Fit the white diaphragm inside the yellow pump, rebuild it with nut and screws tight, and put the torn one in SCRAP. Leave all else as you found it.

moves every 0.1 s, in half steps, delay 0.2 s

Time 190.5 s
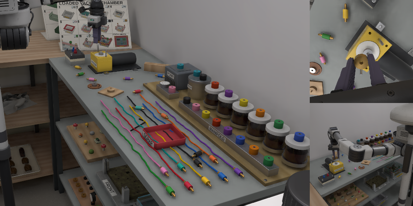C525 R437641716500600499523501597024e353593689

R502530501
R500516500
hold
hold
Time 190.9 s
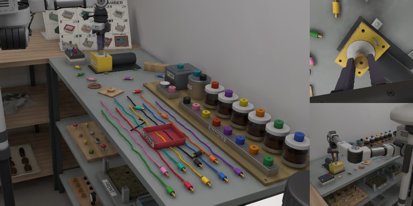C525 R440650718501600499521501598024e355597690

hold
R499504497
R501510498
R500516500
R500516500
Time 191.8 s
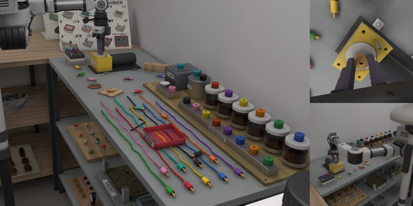C525 R440653718501600499521501598024e355599690

R500504500500600500500
R500504500500608500500e502508501
R500504500500612500500
R500504500502612501500
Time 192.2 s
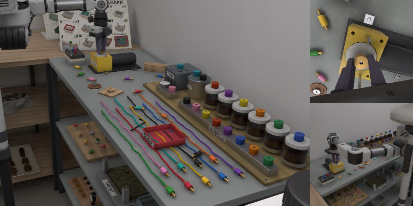C525 R440653718500600499564501577024e355599690

R500504500500612500500
R500504500500614500500e502510501
R500504500500614500500
R500504500500612500500
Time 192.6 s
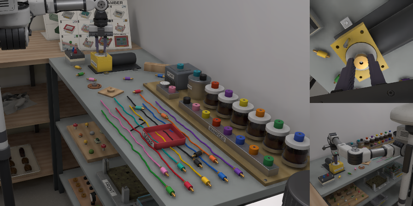C525 R440653718500600499600500505024e355600690

R500504500500612500500
R500504500500614500500
R500504500500614500500
R500504500500612500500e502512501
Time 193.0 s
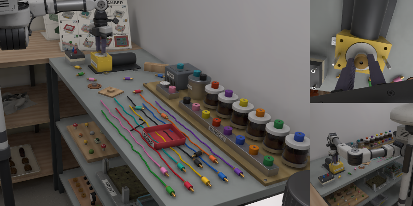C525 R440653718500600499571499429024e356601690

R500504500500612500500
R501504498500614500500
R501504498500614500500
R501504498500612500500
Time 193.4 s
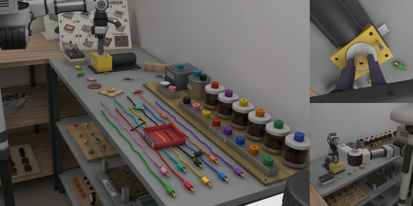C525 R440653718500600499485499401024e356602690

R501504498500612500500
R501504498500614500500
R501504498500614500500
R501504498500614500500e497512501
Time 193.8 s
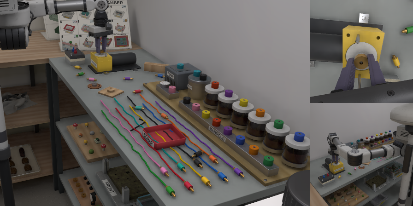C525 R440653718500600499423499437024e356602690

R501504498500614500500
R501504498498610499511
R501504498498594499500
R501504498500574500500
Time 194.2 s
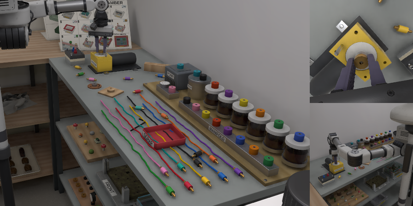C525 R440653718500600500401500515024e356603690

R501504498500542500500
hold
hold
hold
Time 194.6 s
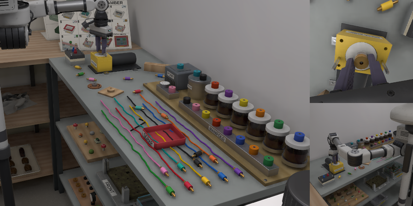C525 R440654718500600500423500564034e356603690

hold
hold
R499500502500456500500
R499500502500410500500
R500500500500392500500
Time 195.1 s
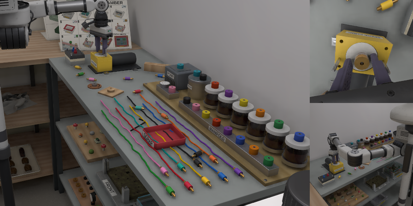C525 R440654718500600500416500554035e356603690

R501500498500390500500
R500500500500390500500e500506500
R500500500501388498500
R500500500500388500500
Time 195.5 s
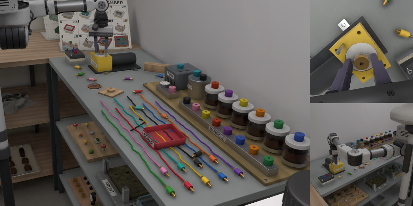C525 R440654718499600499401499486035e356602690

R500498500500388500500
R500500500500388500500
R498500499500390500500
R500500500500390500500
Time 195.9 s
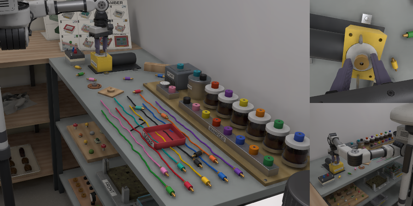C525 R440654718500600499445499417035e356603690

R500500500501388498500
R500500500501388498500
R500500500500388500500e500502500
R500500500500388500500
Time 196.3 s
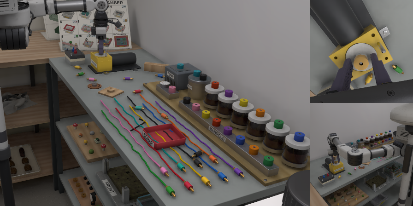C525 R440654718500600499525499403035e356602690

R500500500500390500500
R500500500500390500500
R500500500500388500500
R500500500500388500500e500500500
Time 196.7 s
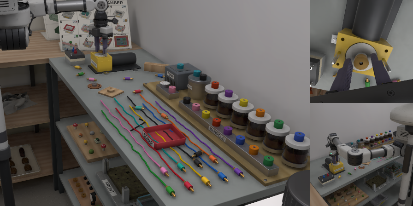C525 R440654718500600499588500453035e355601690

R500500500500388500500
R500500500500388500500
R500500500500390500500
R500500500500390500500
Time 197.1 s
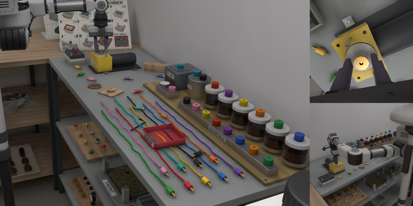C525 R440654718500600499594500534035e355601690

R500500500500392500465e502502501
R500500500500412500500
R500500500500442500500
R500502500500482500500
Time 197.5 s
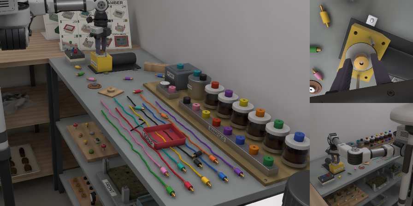C525 R440654718500600499541501591035e355600690

R500500500500520500500
R500500500500562500500
R500500500500592500500
R500500500500606500500
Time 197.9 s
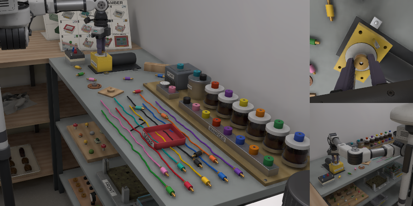C525 R440654718500600499538500593025e355600690

R500500500500608500500
R500500500500610500500
R500500500500610500500e502512501
R500500500500608500500
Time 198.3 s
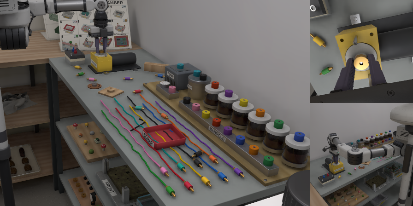C525 R440654718500600499592500539025e355600690

R500500500500608500500
R500500500500610500500
R500500500500610500500
R500500500500608500500
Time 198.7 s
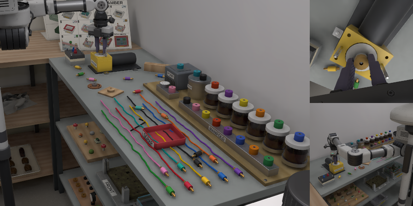C525 R440654718500600499587499450025e355602690

R500500500500608500500
R500500500500610500500
R500500500500610500500e500506500
R500500500500608500500
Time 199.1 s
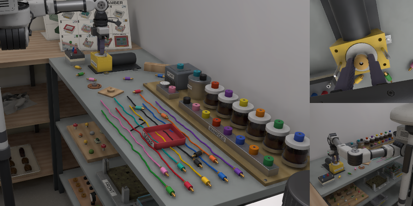C525 R440654718500600499533499406025e355602690

R500500500500608500500
R500500500500610500500
R500500500500610500500
R500500500500608500500
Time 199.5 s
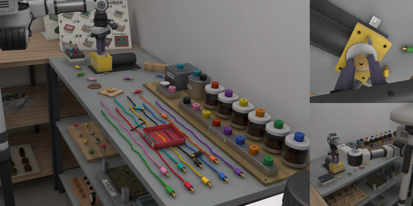C525 R440654718500600499445499417025e356602690

R500500500500608500500
R500500500500610500500e499510502
R500500500500610500500
R500500500500610500500
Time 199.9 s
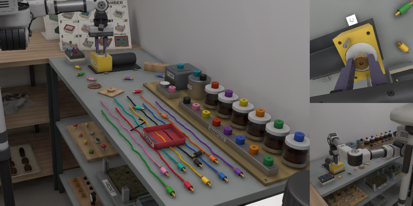C525 R440654718500600499404500473025e356602690

R500500500500604500510
R500500500500582500500
R500500500500556500500
R500500500500530500500
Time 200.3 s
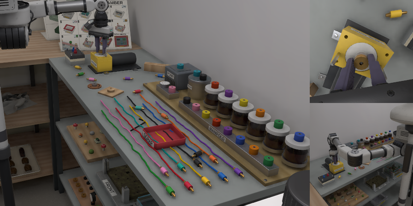C525 R440654718500600499413500549025e356603690

hold
hold
hold
hold
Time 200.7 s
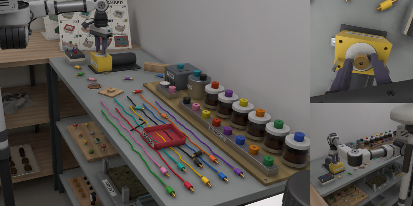C525 R440654718500600499424500565035e356603690

R500500500500456500500
R500500500500410500500
R500500500500392500500e500506500
R500500500500390500500
R500500500500388500500
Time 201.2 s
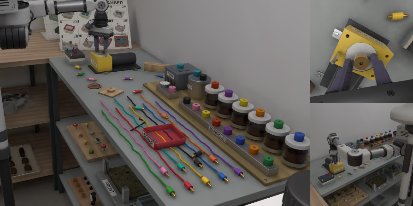C525 R440654718500600499404500527035e356603690

R500498500500388500500
R500500500500388500500
R500500500500388500500
R500500500500388500500
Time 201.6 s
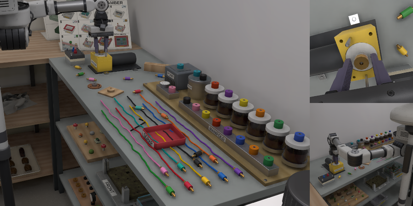C525 R440654718500600499422499438035e356603690

R500500500500390500500
R500500500501390498500e497506501
R500500500501388498500
R500500500500388500500
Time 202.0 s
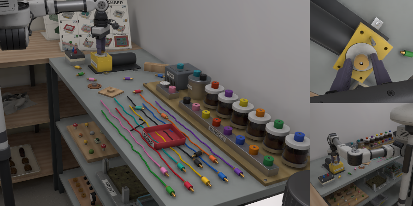C525 R440654718500600499483499402035e356602690

R500502500499388502500
R500500500500388500500
R500500500500390500500
R500498500500390500500
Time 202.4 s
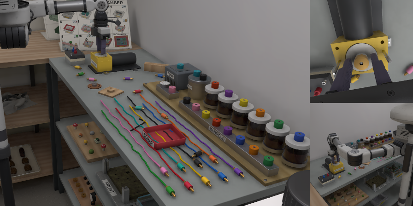C525 R440654718500600499562499421035e356602690

R501500498500388500500
R500500500500388500500
R500500500500388500500
R500500500500388500500
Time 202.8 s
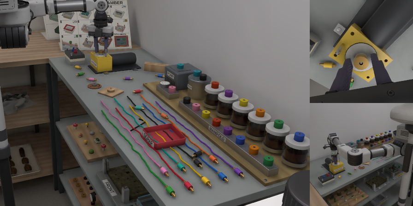C525 R440654718500600499600500493035e355601690

R500500500500390500500
R500500500500390500500
R500500500500392500464
R500500500500412500500
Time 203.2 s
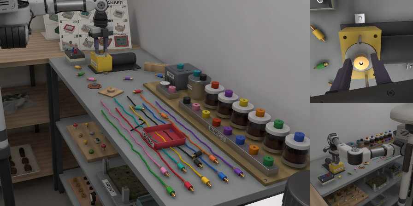C525 R440654718500600499572500569035e355600690

R500500500500442500500e498502499
R500500500500482500500
R500500500500520500500
R500500500500562500500
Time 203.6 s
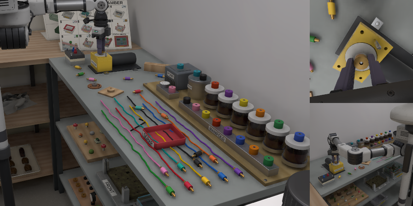C525 R440654718500600500525500597025e355600690

R500500500499592502500
R500500500500606500500
R500500500500608500500e502510501
R500500500500610500500
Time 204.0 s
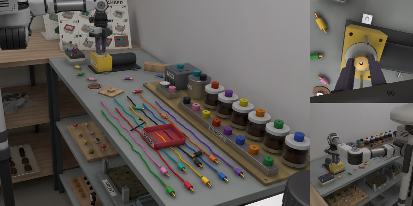C525 R440654718500600499576500565025e355600690

R500500500500610500500
R500500500500608500500
R500500500500608500500
R500500500500610500500
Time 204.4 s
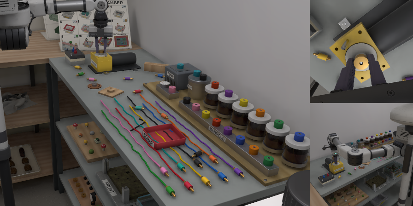C525 R440654718500600499600500499025e355601690

R500500500502610501500
R500500500502610501500e502510501
R500500500500608500500
R500500500500608500500
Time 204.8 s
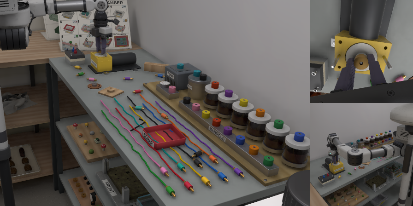C525 R440654718500600499568499426025e355601690

R500500500500610500500
R500498500501610498500
R500498500501608498500
R500498500501608498500
